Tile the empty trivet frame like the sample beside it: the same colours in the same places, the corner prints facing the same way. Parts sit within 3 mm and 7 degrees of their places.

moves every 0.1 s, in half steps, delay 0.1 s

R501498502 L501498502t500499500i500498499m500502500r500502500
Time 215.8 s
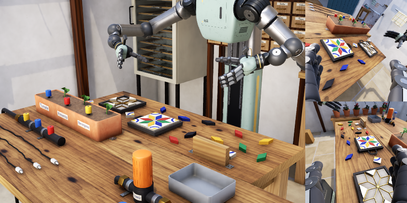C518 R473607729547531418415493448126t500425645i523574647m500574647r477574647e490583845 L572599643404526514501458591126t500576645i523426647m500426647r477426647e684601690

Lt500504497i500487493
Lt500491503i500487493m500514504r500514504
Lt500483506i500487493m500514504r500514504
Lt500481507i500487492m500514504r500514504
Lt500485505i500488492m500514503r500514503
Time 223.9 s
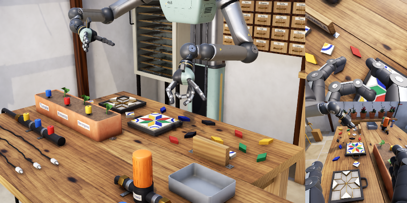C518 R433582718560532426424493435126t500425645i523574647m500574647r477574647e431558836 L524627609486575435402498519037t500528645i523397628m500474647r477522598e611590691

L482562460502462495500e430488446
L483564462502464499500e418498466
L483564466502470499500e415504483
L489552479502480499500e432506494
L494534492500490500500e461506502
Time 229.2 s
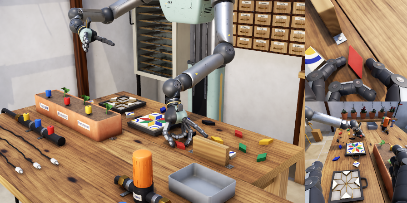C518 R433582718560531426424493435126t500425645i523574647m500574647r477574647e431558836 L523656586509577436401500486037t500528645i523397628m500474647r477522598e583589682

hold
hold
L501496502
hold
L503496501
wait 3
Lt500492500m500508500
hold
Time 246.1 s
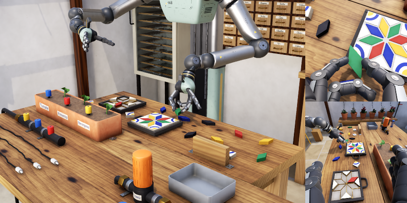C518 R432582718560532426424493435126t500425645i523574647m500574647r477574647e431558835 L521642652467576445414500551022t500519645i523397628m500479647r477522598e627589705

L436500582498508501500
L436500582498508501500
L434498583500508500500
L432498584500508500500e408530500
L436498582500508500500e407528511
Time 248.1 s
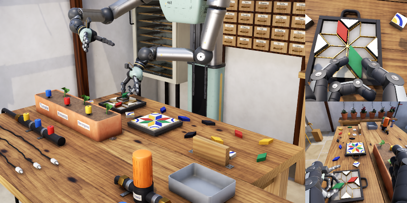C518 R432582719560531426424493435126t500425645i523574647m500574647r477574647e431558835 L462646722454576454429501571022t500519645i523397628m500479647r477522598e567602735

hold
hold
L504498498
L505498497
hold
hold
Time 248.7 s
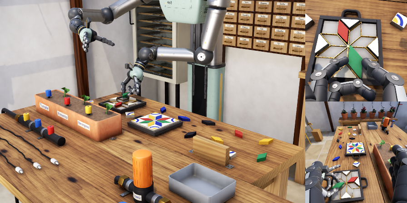C518 R432582719560531426424493435126t500425645i523574647m500574647r477574647e431558835 L463646722454576454429500571022t500519645i523397628m500479647r477522598e567602735

L502498499
hold
L502502499500498500500
L503508496500496500500
L503514496500494500500
L503516496
L504514498
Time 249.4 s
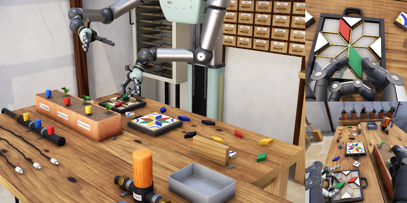C518 R432582719560531426424493435126t500425645i523574647m500574647r477574647e431558835 L463649721456576453427501569022t500519645i523397628m500479647r477522598e566602736

L504510498
L502506499
L503504501
L504502500
hold
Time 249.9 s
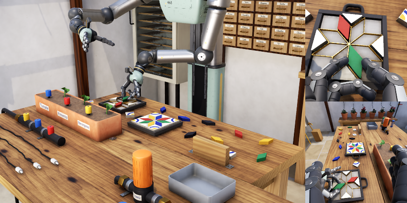C518 R432582719560531426424493435126t500425645i523574647m500574647r477574647e431558835 L463651721456576453427501568022t500519645i523397628m500479647r477522598e567602736

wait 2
Lt500513500m500494500
Lt500512499m500491500
Lt500512499
Lm500496500
Lt500501501m500501500
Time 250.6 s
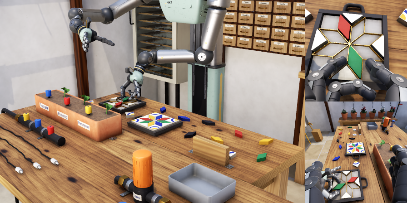C518 R432582719560531426424493435126t500425645i523574647m500574647r477574647e431558835 L463651721456576453427501568041t500530644i523397628m500471647r477522598e567602736

Lt500498501
Lt500497501
hold
Lm500501499
Lt500499500
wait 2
L505480497
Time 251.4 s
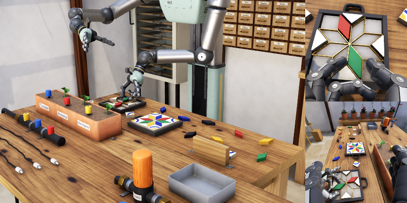C518 R432582719560531426424493435126t500425645i523574647m500574647r477574647e431558835 L463651721456576453427501568036t500528645i523397628m500474646r477522598e567602736

L512464494501498502500
L539460476503496501500e522504509
L569466458504494498500e549506531
L586476448503492496500e566504545
L590486443501490497500e568500551
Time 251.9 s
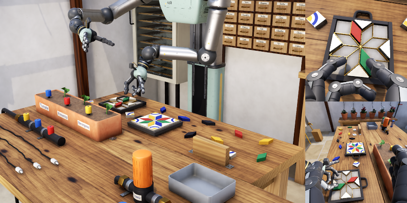C518 R432582719560531426424493435126t500425645i523574647m500574647r477574647e431558835 L473643714458578453425499566036t500528645i523397628m500474646r477522598e578603742

L590494443501490497500e568494555
L588498444502490499500e562488560
L587500442502490499500e558486556
L590504443503490496500e556490523
L586512445503490496500
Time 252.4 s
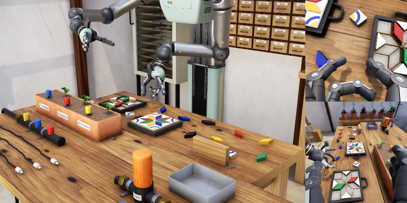C518 R432582719560531426424493435126t500425645i523574647m500574647r477574647e431558835 L498642698464580451419500559036t500528645i523397628m500474646r477522598e596601754

L576520450502492499500
L549526468
L521528489500498500500
L506516499
hold
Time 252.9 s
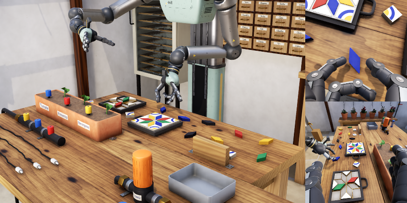C518 R433582718560531426424493435126t500425645i523574647m500574647r477574647e431558835 L512648689468581451417500555036t500528645i523397628m500474646r477522598e607599751

hold
hold
L503510496500498500500
L502522495
L501524497
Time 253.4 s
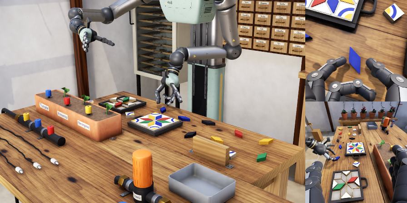C518 R432582719560531426424493435126t500425645i523574647m500574647r477574647e431558835 L511650689468581450416500554036t500528645i523397628m500474646r477522598e607600750

L501522497501500502500
L504518498
L504514500
hold
hold
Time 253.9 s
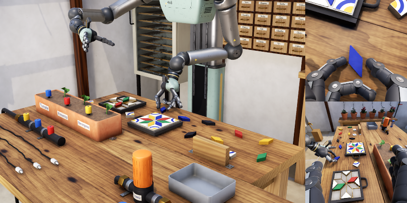C518 R432582719560531426424493435126t500425645i523574647m500574647r477574647e431558835 L511655688468581451416500554036t500528645i523397628m500474646r477522598e608599750

hold
Lt500491500m500508500
hold
hold
L502500499
Lt500495500m500505500
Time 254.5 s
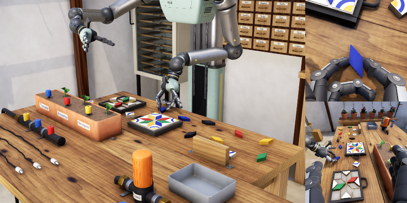C518 R432582719560531426424493435126t500425645i523574647m500574647r477574647e431558835 L511655688468581451416500554024t500521645i523397628m500479647r477522598e608599750

Lt500494500m500508500
Lt500493499m500509499
Lt500492498m500511498
Lt500492497m500512496
Lt500491496
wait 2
Le498504487
Le509506455
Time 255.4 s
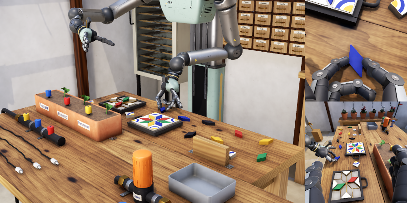C518 R432582719560531426424493435126t500425645i523574647m500574647r477574647e431558835 L511655688468581451416500554022t500520645i523397628m500480648r477522598e608599750

Le516508420
Le514506408
Le515504383
L504500500e515500344
L509502491499498498500e502492385
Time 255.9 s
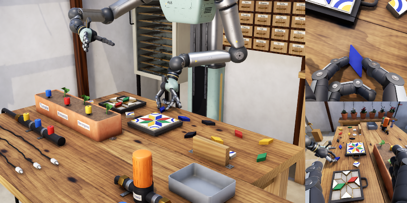C518 R432582719560531426424493435126t500425645i523574647m500574647r477574647e431558836 L511655688468581450416500554022t500520645i523397628m500480648r477522598e612600726

L504500498e492490414
L504500498e491488417
Le488486419
L504500498e485482422
Le483480426
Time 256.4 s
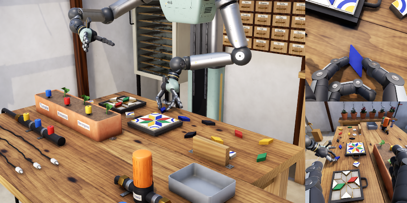C518 R432582719560531426424493435126t500425645i523574647m500574647r477574647e431558835 L511655688468581450416500554022t500520645i523397628m500480648r477522598e608597704

L504500498e479478432
Le478476435
L502490499e477478446
L502472499e477486464
L491458505500508500500e484492477
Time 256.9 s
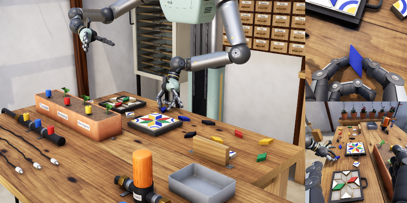C518 R432582718560531426424493435126t500425645i523574647m500574647r477574647e431558835 L511653688468581451416500554022t500520645i523397628m500480648r477522598e602591689

L477452512500522500500e498488479
L466458517500530500500
L462472517500534500500
L458482519501536502500
L461488520503536501500
